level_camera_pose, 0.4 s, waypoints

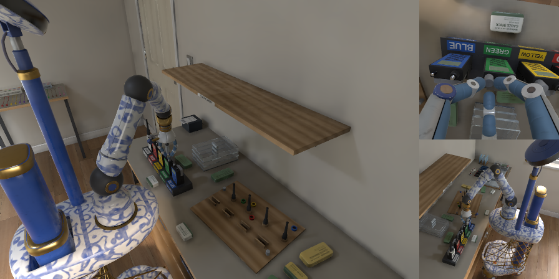R -226 749 1103, 0 100 -1, -14 0 99, 15, tips 0 -15 147, 14 8 147, -14 8 147. Base. Camera 915, -1 51 86, 100 2 0
R444687526500600499486500599015t500500500i500500500m500500500 B500500500

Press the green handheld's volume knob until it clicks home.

R444687526500600499486500599000t500508500i493496500m508495500
